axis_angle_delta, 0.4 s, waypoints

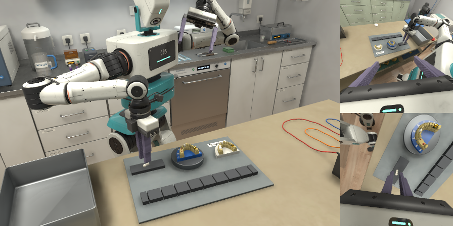R 330 -387 59, 0 0 -100, 96 -28 0, 20. L 280 57 347, 20 -71 -68, -79 -53 31, 128. Camera 812 -907 594, -51 72 -46, 83 56 -4

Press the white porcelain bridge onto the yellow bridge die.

right position: 0.1 0.0 -0.4; rotation: 0.00 -0.12 -0.99 0.8
left position: 0.0 0.0 0.0
